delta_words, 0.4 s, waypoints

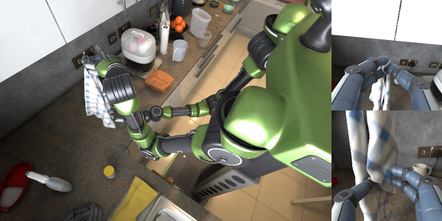R -220 783 487, -94 0 35, 35 0 94, 16, tips 0 -17 145, 12 17 146, -12 14 147. L -240 433 477, -81 27 51, 53 0 85, 0, tips 0 4 145, 12 -6 147, -12 -4 146. Base. Camera 1903, 7 84 54, 100 -9 0

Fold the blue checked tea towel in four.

R left 2 up 2 near 3 close 13t500506500i500494500m500492500 L tipaway 0t500472482i500524487m500521488 B500500500
